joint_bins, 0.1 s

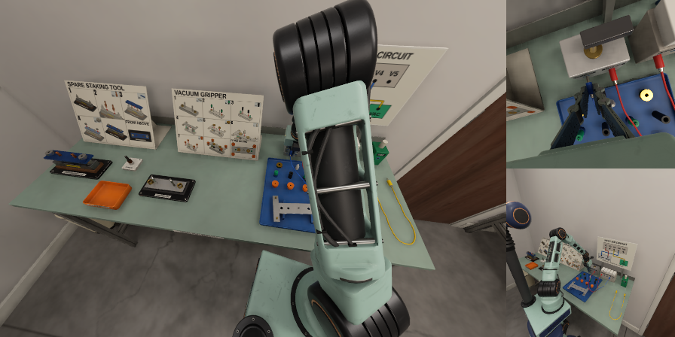R joints -44 36 -34 110 43 24 -27, 562 151 66, 33 6 -94, 14 -99 -1, 13. Torso joints 381. Base. Camera -9 157 649, 58 18 -79, 30 -95 0

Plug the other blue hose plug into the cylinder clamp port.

128 129 128 126 128 129 129 0 128 128 128 128
